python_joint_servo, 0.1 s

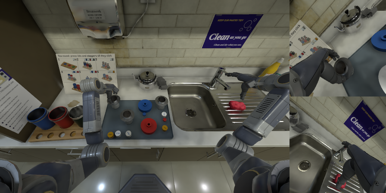R joints 42 47 3 84 30 -92 -34, 540 -484 223, 21 0 -98, 98 1 21, 96, tips -12 -11 117, 26 138 102, 4 140 113, -16 134 108, -36 121 88. L joints -2 32 10 87 5 -84 -17, 584 209 103, 0 0 -100, -99 17 0, 68, tips 15 -5 125, 24 -88 126, 6 -88 126, -10 -40 66, -22 -39 60. Torso joints 693. Base. Head 0 49. Camera 112 -1 651, 66 0 -75, 0 -100 0
right.servo_j([0.725, 0.816, 0.059, 1.465, 0.526, -1.603, -0.587])
right.gripper.move(0.096)
right.move_thumb(-0.012, -0.011, 0.117)
right.move_index(0.026, 0.138, 0.102)
right.move_middle(0.004, 0.140, 0.113)
right.move_ring(-0.016, 0.134, 0.108)
right.move_little(-0.036, 0.121, 0.088)
left.servo_j([-0.036, 0.562, 0.172, 1.525, 0.093, -1.459, -0.290])
left.gripper.move(0.068)
left.move_thumb(0.015, -0.005, 0.125)
left.move_index(0.024, -0.088, 0.126)
left.move_middle(0.006, -0.088, 0.126)
left.move_ring(-0.010, -0.040, 0.066)
left.move_little(-0.022, -0.039, 0.060)
torso.move(0.693)
base.move(0.000, 0.000, 0.000)
head.move(0.000, 0.851)

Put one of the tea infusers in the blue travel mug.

right.move_index(0.025, 0.139, 0.102)
right.move_middle(0.004, 0.139, 0.114)
right.move_ring(-0.015, 0.133, 0.108)
left.servo_j([-0.036, 0.541, 0.174, 1.518, 0.097, -1.432, -0.294])
left.move_little(-0.021, -0.040, 0.059)
